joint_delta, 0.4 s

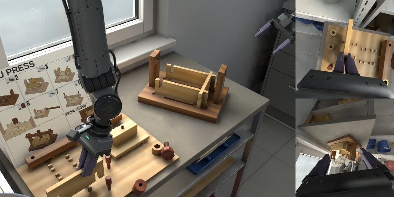R joints -14 46 -12 97 -60 3 -19, 309 -234 199, 14 74 -66, -95 -9 -30, 94. L joints 39 74 -120 88 -22 -33 27, 114 608 93, -10 40 -91, 97 23 0, 11. Torso joints 697. Base. Camera -453 725 756, 70 -38 -60, -47 -88 2

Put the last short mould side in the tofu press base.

L563664552686415442431489 B500500500
